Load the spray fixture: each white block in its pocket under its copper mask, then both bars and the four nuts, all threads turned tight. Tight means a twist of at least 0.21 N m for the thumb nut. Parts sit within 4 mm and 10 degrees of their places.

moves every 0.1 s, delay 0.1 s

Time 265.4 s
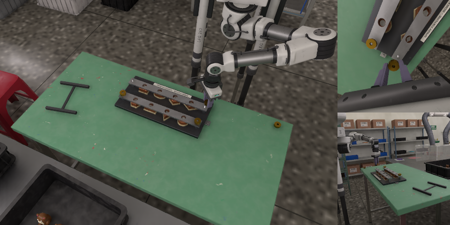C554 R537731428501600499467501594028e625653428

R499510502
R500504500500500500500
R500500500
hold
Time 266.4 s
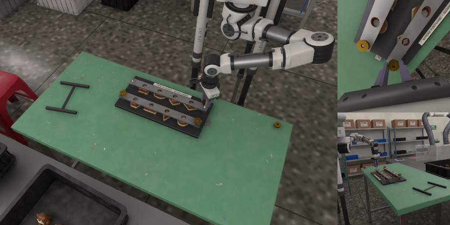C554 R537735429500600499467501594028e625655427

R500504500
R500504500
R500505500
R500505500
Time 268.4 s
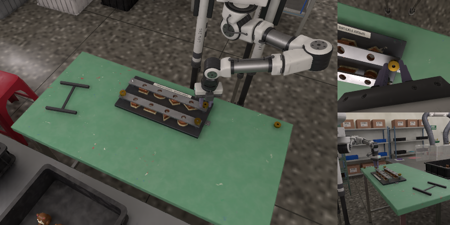C554 R537738429500600500599500486028e626663426

R500502501501554501500
R500502501501554501500
R500502501501554501500e499507499
R500502501501554500500
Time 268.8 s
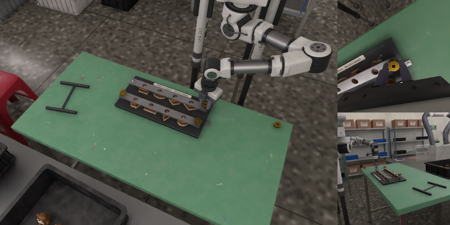C554 R537738429500600500563500422028e626664425

R500502501501550500510
R500502501501533500508e500503499
R500502500501514501500
R500501500
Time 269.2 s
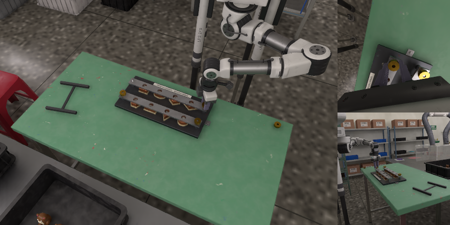C554 R537739429501600500511500401038e626665425

R500500500500496500500
R500499500500477499500
R500500500500456499500e500497500
R500500499500444500500
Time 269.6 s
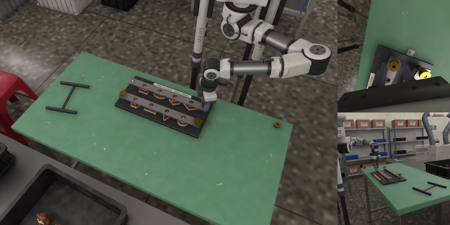C554 R537739429500600501530501405036e626665425

R500500500500441500500e501494502
R500499500500441500500
R501500500500441499500e499492501
R501500500500441499500
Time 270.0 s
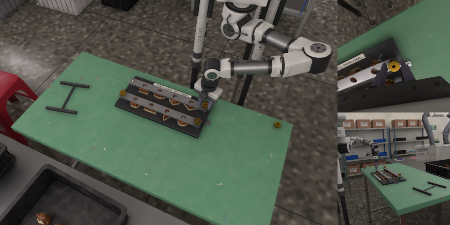C554 R537739429499600501590501457036e626663426

R500500500500441500500e500493502
R500500500500441500500
R500500500500441499500
R500500500500441499500e496493499
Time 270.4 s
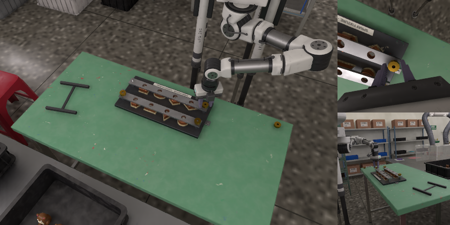C554 R537739429499600500593501537036e626661426

R500500500500442499500
R500500501500442500500e498492501
R500500501500441500500
R500500500500441499500e498491500
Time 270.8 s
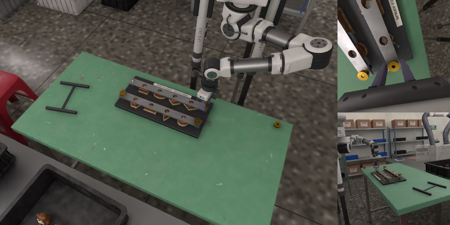C554 R537739429499600499537501593036e625658426

R500499500500441499500
R500500500500441499500
R500500501500441500500e497492501
R500500500500441500500
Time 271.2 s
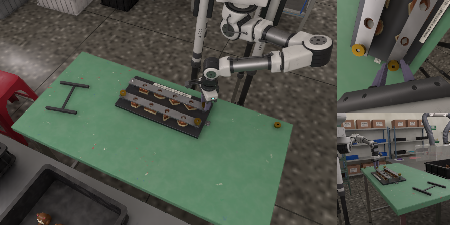C554 R537739429501600499457501590036e624655426

R500500500500441499500
R500500500500441499500e498492500
R500500500500441499500
R500499500500441500500e501509499
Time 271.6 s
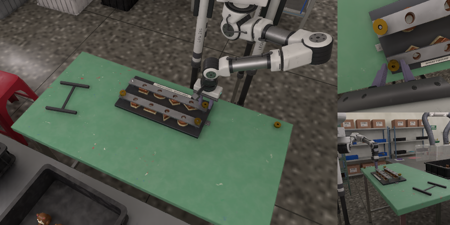C554 R537739429501600500408501539036e623653426

R500500500500441500500
R500500500500441500500
R500500500500441499500
R500500500500441499500
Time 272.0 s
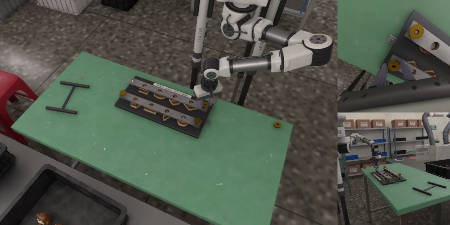C554 R537738429501600501413501450036e623655426

R500500500500445499500e498493501
R500500500500464500500
hold
hold
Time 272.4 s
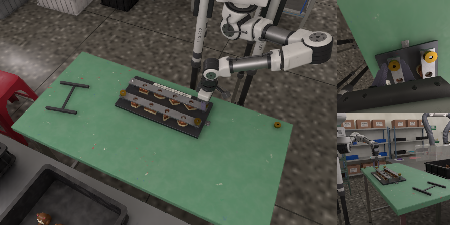C554 R537738429501600501459501409036e623653426

R500500499500500500464
hold
R500500500
hold
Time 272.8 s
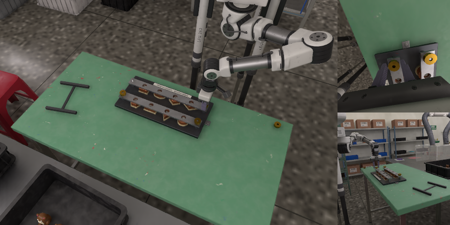C554 R537738429501600501460501408036e623653426

hold
hold
hold
hold
R500500501500523500500
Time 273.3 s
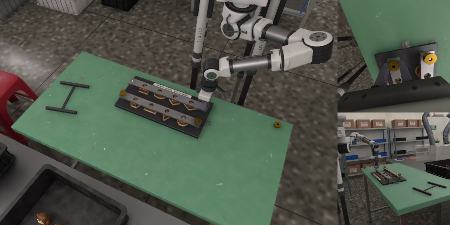C554 R537738429501600501460501409028e623653426

R500500501500546500500e501506498
R500500501500558500500
R500500501500559501500e502505500
R500500501500559501500
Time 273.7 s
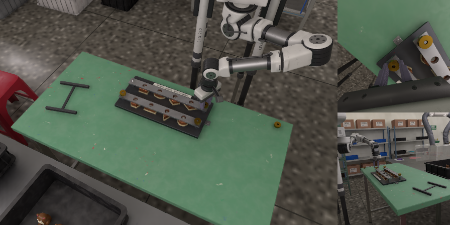C554 R537738429501600500410501456028e623655426

R500500501500560501500
R500500501500560500500e502507499
R500500500501559500500
R500500500501559500500e501505499
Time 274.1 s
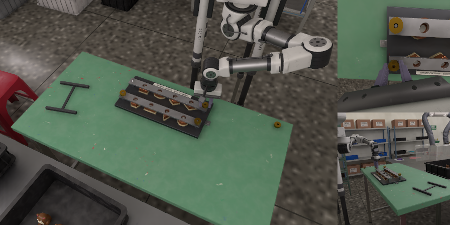C554 R537738429501600499407502536028e624658425

R500500500500559501500
R500500500500559501500e503505501
R500500500500559501500
R500500500500559500500e501505500
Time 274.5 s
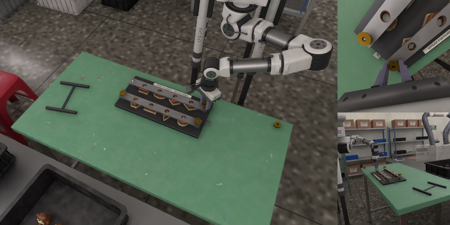C554 R537739429500600499463501593028e625661426

R500500500501559500500
R500500500501559500500e501504500
R500500500500559500500
R500500500500559501500e503504502
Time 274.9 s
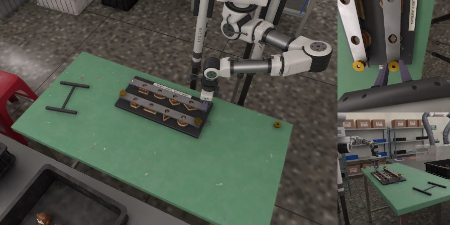C554 R537739429500600499543501590028e626663426

R500500501501558501500
R500500501500558500500
R500500501500559500500e500504499
R500500501500559500500
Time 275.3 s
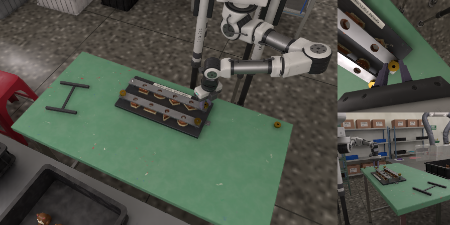C554 R537739429500600499595501531028e627665426

R500500501501559501500e502503501
R500500501501559501500
R500500501501559500500e501504499
R500500501500559501500
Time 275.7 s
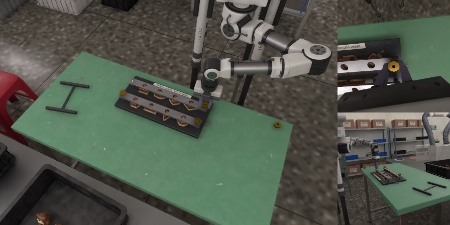C554 R537739429500600500587500451028e627667425

R500500501501559501500e501504500
R500500501501559500500
R500500501501555500510e498503498
R500500501501536500508
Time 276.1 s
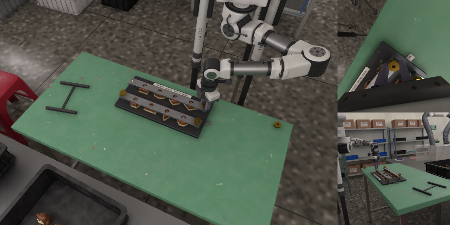C554 R537739429500600500525500403028e626668425

R500500501501515500500
hold
hold
hold
R500500500500496500500
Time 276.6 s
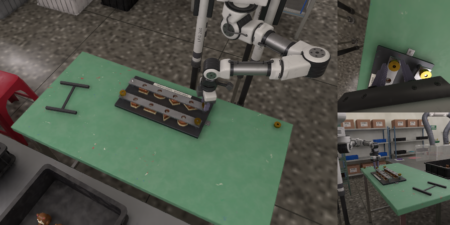C554 R537739429501600501512501401036e626668425

R500500500500477500500
R500500500500456500500e502496502
R500500500500444500500
R500500500500441500500
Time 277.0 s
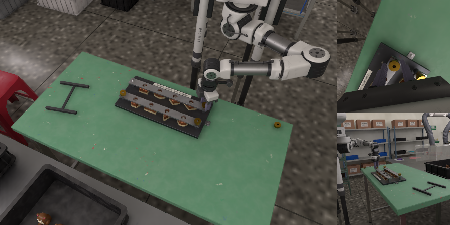C554 R537739429500600501550501413036e627668425

R499500499500441500500e500495501
R500500499500441499500
R500500500500441499500
R500500500500441499500e499495500
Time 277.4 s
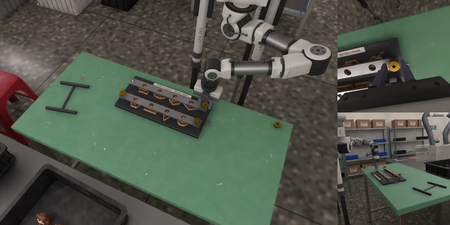C554 R537739429500600501597501478036e627666426

R500500500500441500500
R500500500500441500500
R500500500500441499500e497494499
R500500500500441499500
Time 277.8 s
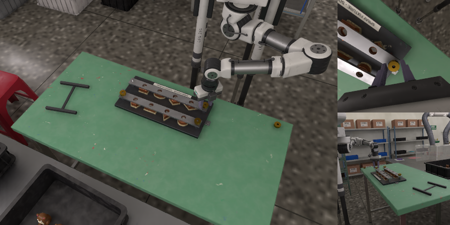C554 R537739429499600500588501548036e627665426

R500500500500441499500
R500500500500441500500e499495501
R500500500500442500500
R501500500500442499500
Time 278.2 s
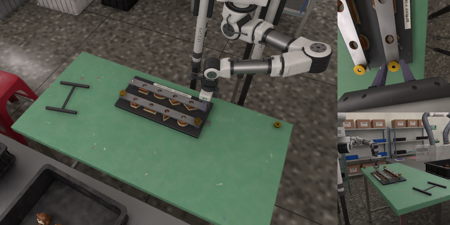C554 R537739429500600499515501599036e626662426

R500500500500441499500e498492499
R500500500500441499500
R500500500500441500500
R500500500500441500500e498496500
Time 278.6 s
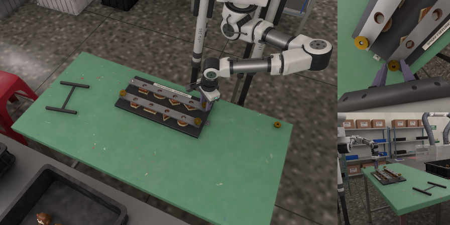C554 R537739429501600499438501578036e625660425

R500500500500441500500
R500500500500441499500e497492500
R500500500500441499500
R500500500500441499500
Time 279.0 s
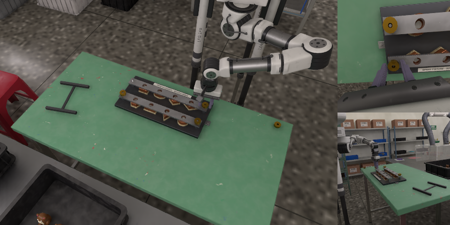C554 R537739429501600500402501518036e624658425

R500500500500441500500e498494501
R500500500500441500500
R500500500500441500500e499491502
R500500500500445500500
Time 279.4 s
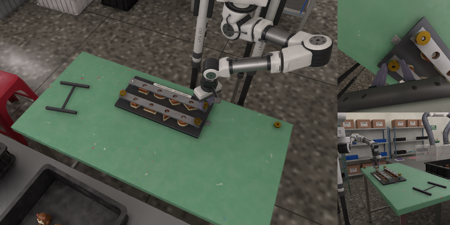C554 R537739429501600501427501432036e623655426

R500500500500464500500
R500500500500485500500
hold
R500500500500500500464
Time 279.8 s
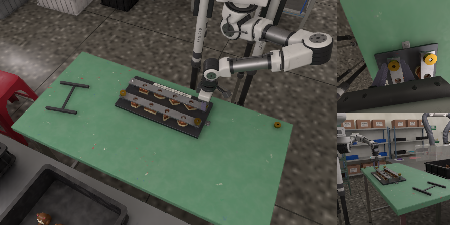C554 R537739429500600501461501408036e623654426

hold
hold
hold
hold
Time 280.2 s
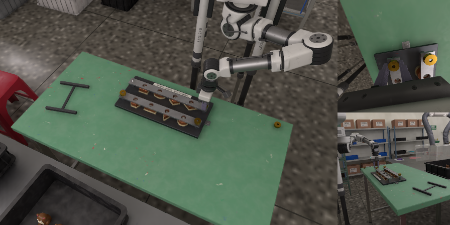C554 R537739429500600501461501408028e623654426

hold
R500500501500523500500
R500500501500546500500e500504499
R500500501500559500500
R500500500500559500500e502504499
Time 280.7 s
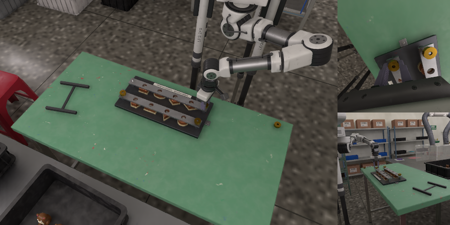C554 R537739429501600500429501430028e623656426

R500500500500559501500
R500500500500559501500e502505500
R500500500500559501500
R500500500500559500500
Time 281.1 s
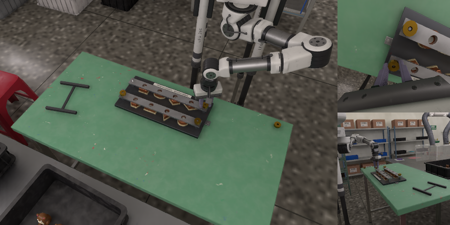C554 R537739429501600500400501505028e624658425

R500500500500559501500e504507501
R500500500501559501500
R500500500501559500500e502504500
R500500500500559500500
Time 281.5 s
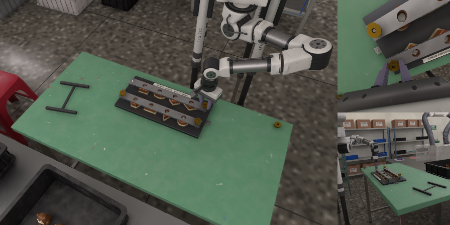C554 R537739429501600499436501577028e625661425

R500500500500559501500e501505501
R500500501501559501500
R500500501500559501500e501505501
R500500501500559500500
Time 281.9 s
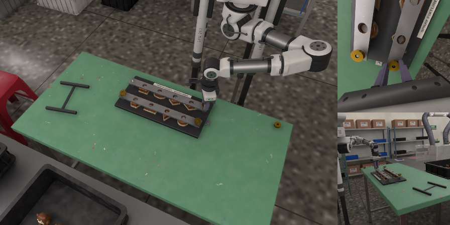C554 R537739429500600499502501600028e626662425

R500500501501559500500e501504500
R500500501501559501500
R500500501501559501500e501505501
R500500501500560500500
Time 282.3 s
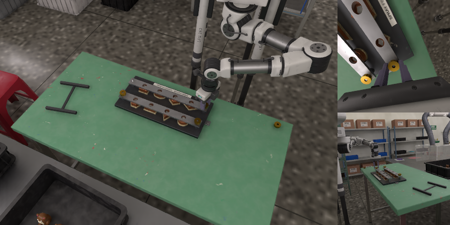C554 R537739429499600499575501566028e626664426

R500500501500560500500e499503499
R500500501501559500500
R500500501501559501500e502503501
R500500501501559501500
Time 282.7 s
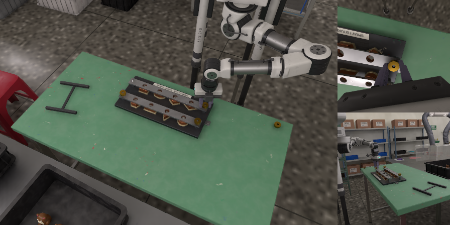C554 R537739429500600500598500480028e627666425

R500500501501559500500
R500500501501559501500e501504500
R500500501501559501500
R500500501501555500510
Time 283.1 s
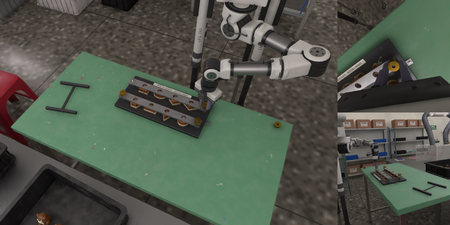C554 R537739429500600500551500414028e626667425

R500500501501536500508
R500500501501515500500
hold
R500500500501496500500
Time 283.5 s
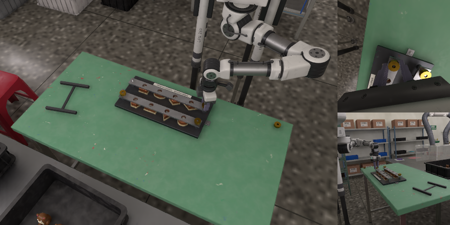C554 R537739429501600500511500401036e626669425

R500500500500477500500e501496501
R500500500500456500500
R500500500500444500500e502495502
R500500499500441500500
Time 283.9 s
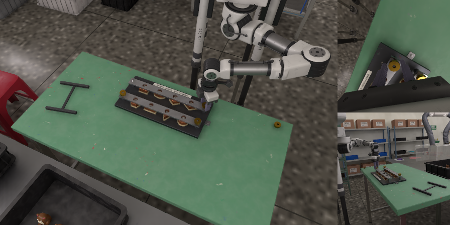C554 R537739429500600501549501413036e627668425

R500500500500441500500e501494502
R500500500500441499500
R500500500500441499500
R500500500500441499500e500495500
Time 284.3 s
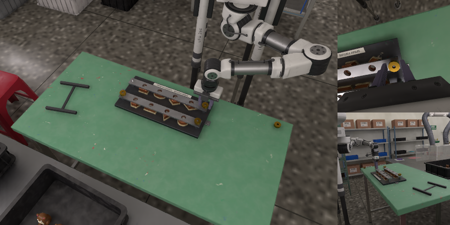C554 R537739429500600501597501477036e627666426

R500500500500441500500
R500500500500441500500
R500500500500441500500e497495500
R500500500500442499500
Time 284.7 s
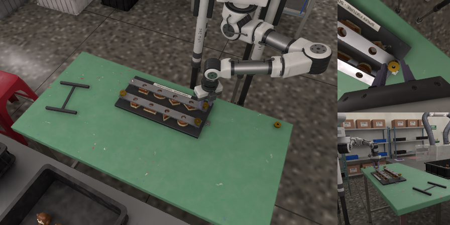C554 R537739429499600500583501556036e627665426

R500500500500442499500
R500500500500441499500e498496499
R500500500500441499500
R500500500500441499500e497493499
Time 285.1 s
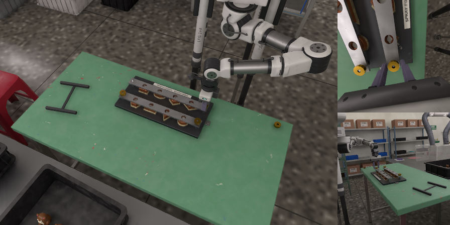C554 R537739429500600499516501599036e626663425

R500500500500441500500
R500500500499441500500e498494500
R500500500500441500500
R500500500500441499500e497494499
